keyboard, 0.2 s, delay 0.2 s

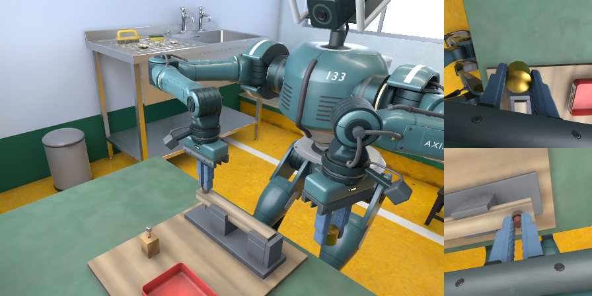R -31 438 660, 1 100 -1, -68 1 73, 10. L 194 382 425, 0 100 0, -89 0 -46, 29. Base. Camera 563, 1 46 89, 100 -2 0

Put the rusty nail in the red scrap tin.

R> a1 r33 s1 x10 L> x29
